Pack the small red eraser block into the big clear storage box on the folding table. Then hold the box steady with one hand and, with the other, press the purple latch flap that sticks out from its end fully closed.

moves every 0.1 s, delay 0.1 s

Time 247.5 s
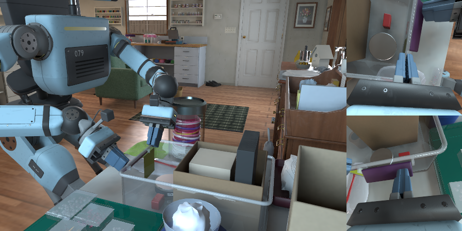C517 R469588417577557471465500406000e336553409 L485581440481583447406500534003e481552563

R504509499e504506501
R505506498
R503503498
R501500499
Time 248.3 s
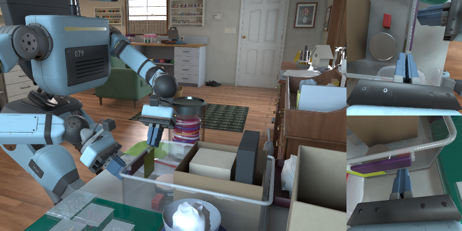C517 R468591418577557471465500406000e335552409 L485581440481583447406500534003e481552563

R495499502
hold
hold
R499500500500500500540 L499500500500501500540
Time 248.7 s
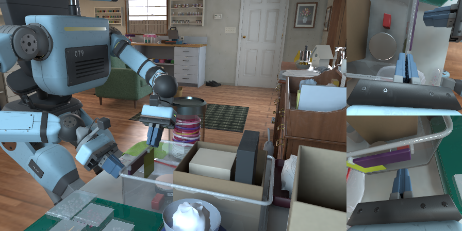C517 R466591419577557471465500407000e334551409 L485581440481583447406500534003e481552563

R499500500500500500540 L499500500500501500540
R500500500500500500540 L499500500500501500540
R500500500500500500539 L500500500500500500540
L501500500500500500525
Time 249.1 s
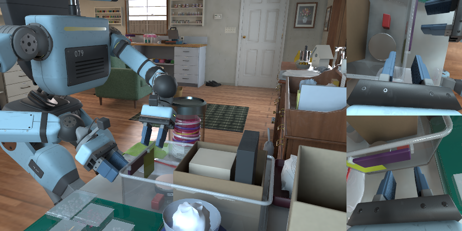C517 R465591419577557471465500407060e333551409 L484581440481583447406500535043e481552563

R500500500
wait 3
R499500500 L500499500
R497499501 L500497501
R491497503e492495501 L501489502
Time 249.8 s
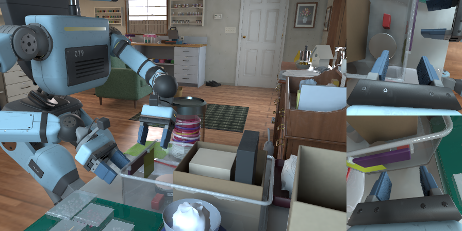C517 R465591419577557471465500407060e333550409 L484580440481583447406500535060e481552563

R484494506e484495504 L501481503
R477489508e479490505 L501474504500501500500
R474483509e475484504 L502468506
R475474510e474490508 L503464509
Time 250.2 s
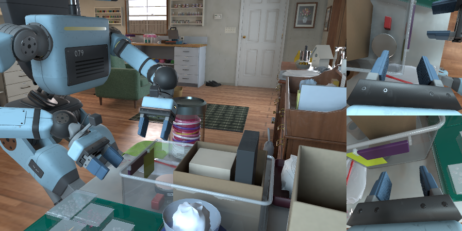C517 R457587421577557471465500406060e324545411 L485571441480583448406500535060e485548564

R477468509e472502514 L504463512
R480468507e476504514 L505464513
R483472505e481499510 L504467512
R488478504 L504475510
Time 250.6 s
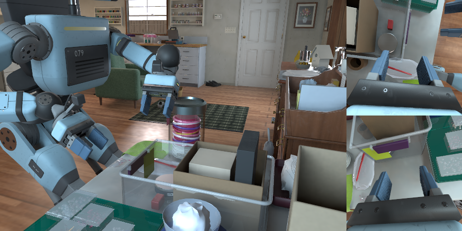C517 R448574425577557471465501406060e314545416 L487555446480583447407500536060e490542568

R492485503 L502483507
R496492501 L501491503
hold
hold
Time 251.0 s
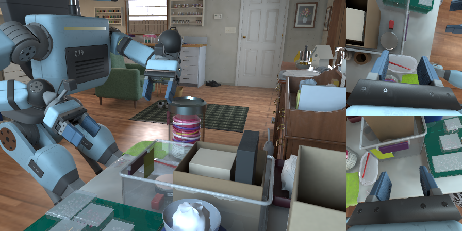C517 R444569426577557471465500406060e311546418 L488549449480583448407500536060e492541569

hold
hold
hold
hold
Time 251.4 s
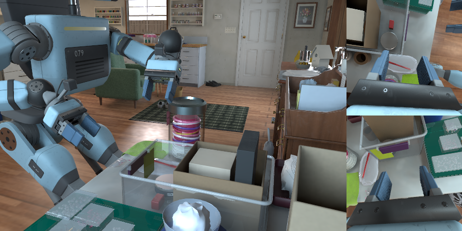C517 R444569426577557471465500407060e311546417 L488549449480583448407500536060e492541568

hold
hold
hold
